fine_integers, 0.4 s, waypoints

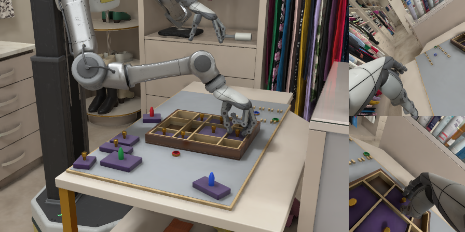R 641 -374 58, 2 0 -100, 100 -7 2, 27, tips 15 30 134, 26 73 136, 7 75 135, -11 43 71. L 476 105 242, 0 0 -100, -100 0 0, 104, tips 9 10 133, 25 -112 135, 6 -113 135, -11 -113 131. Base. Camera 701 -1606 563, -19 92 -35, 98 20 0
64114,-37437,5766,22866,21367,162,2707,1525,3047,13414,2612,7263,13568,652,7484,13548,-1076,4348,7148,47550,10545,24189,22208,-22205,-37,10370,877,993,13308,2488,-11244,13485,650,-11262,13530,-1132,-11324,13129,0,0,0

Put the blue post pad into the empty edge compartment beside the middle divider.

64116,-37435,5807,22867,21367,162,2410,1528,3029,13409,2513,7034,13548,652,7070,13549,-1075,4346,7194,47544,10545,24192,22211,-22206,-28,10370,877,993,13309,2488,-11243,13485,650,-11262,13530,-1132,-11324,13129,-3,-1,0
